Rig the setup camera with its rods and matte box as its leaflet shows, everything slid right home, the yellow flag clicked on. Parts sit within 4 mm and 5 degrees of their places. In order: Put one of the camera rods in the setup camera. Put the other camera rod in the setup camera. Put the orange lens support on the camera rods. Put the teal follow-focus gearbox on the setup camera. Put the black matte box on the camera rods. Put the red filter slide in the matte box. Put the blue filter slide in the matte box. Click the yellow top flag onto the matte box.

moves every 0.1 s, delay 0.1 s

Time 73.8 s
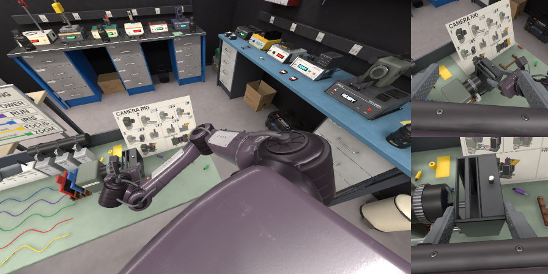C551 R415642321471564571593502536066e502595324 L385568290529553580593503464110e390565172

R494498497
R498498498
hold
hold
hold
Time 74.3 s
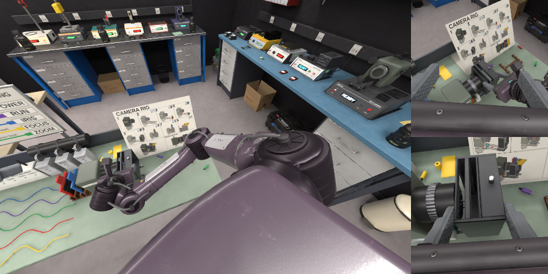C551 R411642320471564571593502536066e499596321 L385568290529553580593503464110e390565172

R501498499500500501510 L502499500500500500460
L502499500500500500460
L502499499500500500460
hold
L502499499500500500460
R502500500 L502499500500500500460
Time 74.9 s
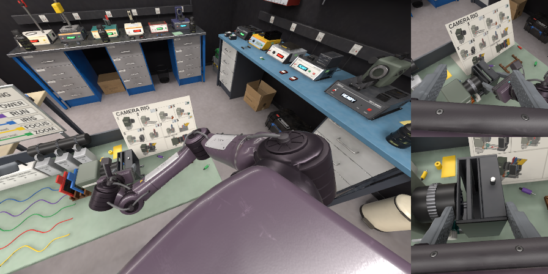C551 R411642320471564571593502536076e499596321 L385568290529553580593503464082e390565172

L502499501500500500461
hold
hold
hold
R504496496 L499504499500498501500
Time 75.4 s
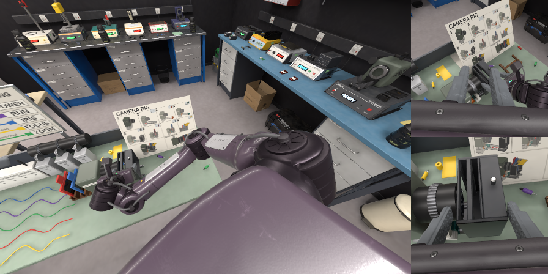C551 R411642320471564571593503536076e499596321 L385568291529553580593503464028e390565173

R506490489 L494513500500496501500
R507485484e488486503 L488523502500493500500
R508483482e487484503 L481532503499490500500
R510485487e492486505 L477539503499488500500
R512488496 L475543503499487500500
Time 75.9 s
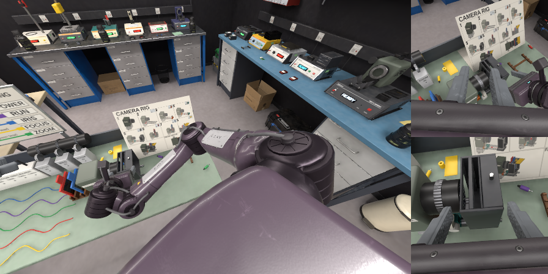C551 R413637314471564571593503536076e495590323 L379578291521553582596503474028e391567170

R517489507 L474546504499486499500
R524489517 L474546504499486499500
R530489526 L474546504499486500500
R534489532e531488525 L473546503499486500500
R537489536e537489524 L472546503499486500500
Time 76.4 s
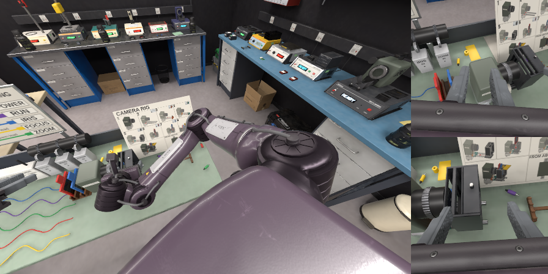C551 R423631319471564571593503536076e502582333 L364603293501555584600501499028e394574167

R538491538e543493521 L473546503499486500500
R538495539e548500516 L473546502499486500500
R537501539e555511508 L473546503499487499500
R534506536 L476540503499488500500
R530508532 L482531503500491500500
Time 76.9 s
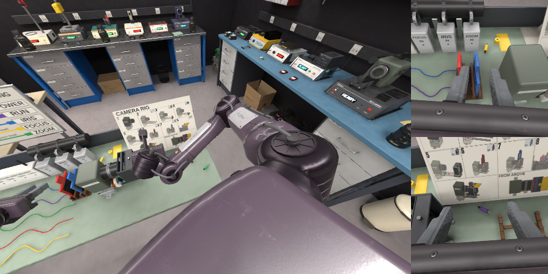C551 R442628340471564571593503536076e527580344 L347629295480557580597500524028e396584172

R527509528 L486524503500493500500
R524508525 L490517504500495500500
R521507522e541543462 L494511505500497500500
R519507520e539538458 L495507504500498500500
R518506518e533528462 L498504503
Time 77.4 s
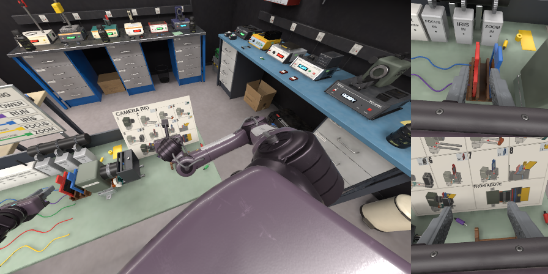C551 R456632355471564571593503536076e551597332 L339642297471557577594500535028e398589178

R515505516e525519469
R510503510e514511481
Re504505492
hold
hold
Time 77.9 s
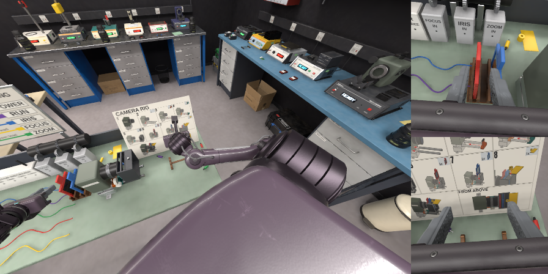C551 R462635363471564571593503536076e563605319 L338643298471557576593500536028e397590180

hold
hold
hold
R501499498
hold
hold
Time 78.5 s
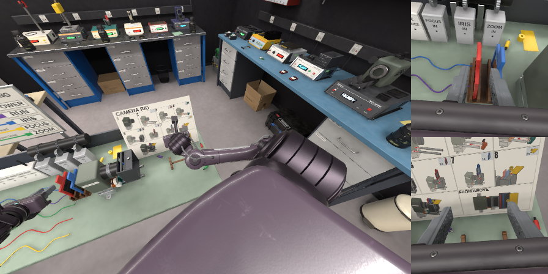C551 R462635362471564571593503536076e563605320 L338643298471557576593500536028e397590180

hold
L499503506
R501500499 L496507512
L495511517500500501500
L494512518
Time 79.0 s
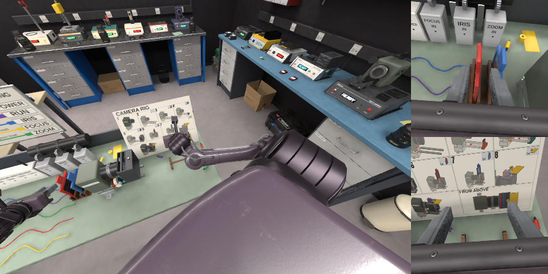C551 R462635362471564571593503536076e563605320 L337645301471558576593499536028e397591184

L494511517
L494510515
L496509513
L497508510
L499504506
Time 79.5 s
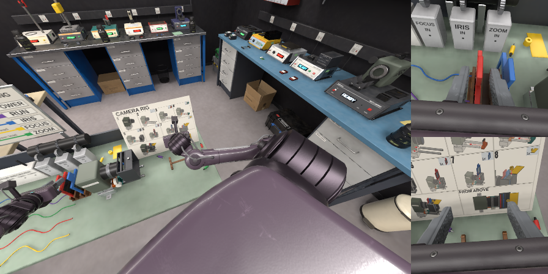C551 R462635362471564571593503536076e563605320 L334652309471557576593500536028e398592197

hold
hold
hold
hold
hold
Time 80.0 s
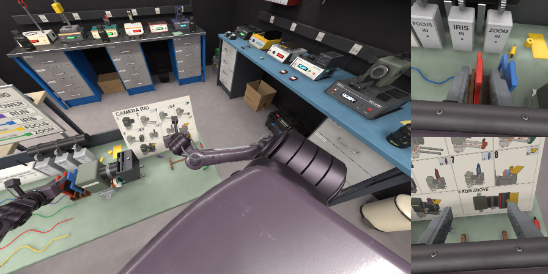C551 R462635362471564571593503536076e563605320 L333653311470557576593500536028e398593199

L500499499
hold
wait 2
L501499499500500500472
hold
hold
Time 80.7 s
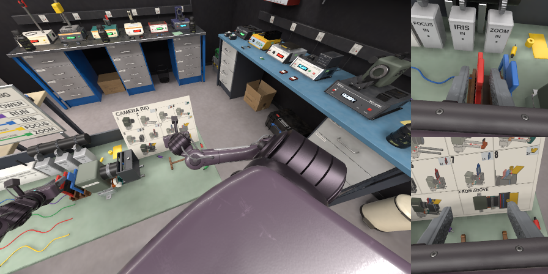C551 R462635362471564571593503536076e563605320 L333653311470557576593500536028e398592200

hold
hold
hold
L501494499
L501485499
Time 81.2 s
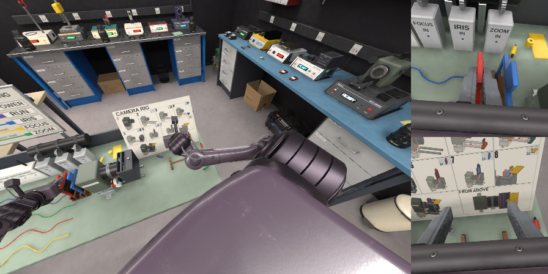C551 R462635362471564571593503536076e563605320 L333653311471558576593500536007e398592200

L501478499
L502476499
L501474499
L501471499
L501464498
